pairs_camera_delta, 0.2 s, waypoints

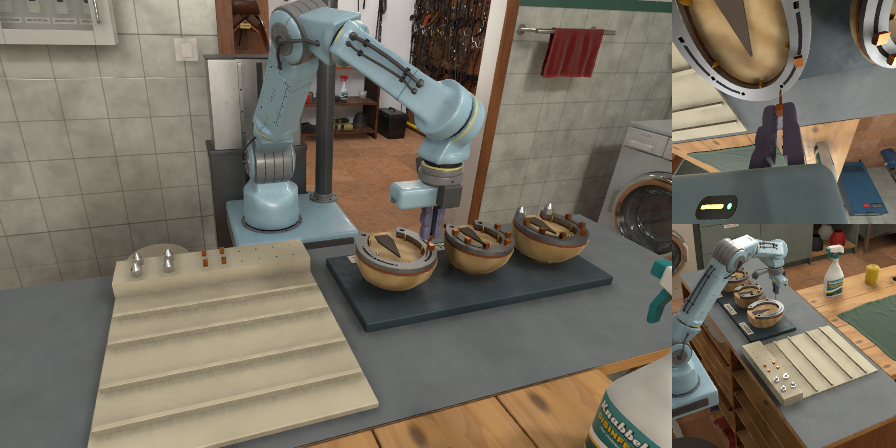R 162 11 743, -3 90 44, 95 -11 30, 8. Base. Camera 486, 3 -90 -44

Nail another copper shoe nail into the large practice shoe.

position x=+0 y=+0 z=+1 rotation rx=-0.3 ry=+0.1 rz=-0.2 grip=-8 | base forward=+0 left=+0 turn_left=+0.0
